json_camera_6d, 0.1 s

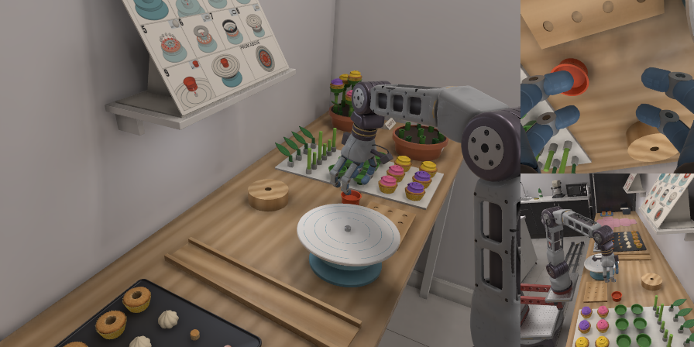R 243 29 1105, -9 83 56, -73 33 -60, 58, tips 18 -36 136, 18 38 138, -18 35 136, -18 -35 136. Camera 652, -2 -88 -47
{"arm": {"position": [0.243, 0.029, 1.105], "rotation": [0.680, 0.456, -0.574, -0.728, 0.329, -0.601], "gripper": 0.058, "thumb": [0.018, -0.036, 0.136], "index": [0.018, 0.038, 0.138], "middle": [-0.018, 0.035, 0.136], "ring": [-0.018, -0.035, 0.136]}}

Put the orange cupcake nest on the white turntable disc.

{"arm": {"position": [0.256, 0.028, 1.153], "rotation": [0.678, 0.386, -0.625, -0.735, 0.331, -0.592], "gripper": 0.057, "thumb": [0.018, -0.036, 0.136], "index": [0.018, 0.038, 0.138], "middle": [-0.018, 0.037, 0.137], "ring": [-0.018, -0.036, 0.137]}}
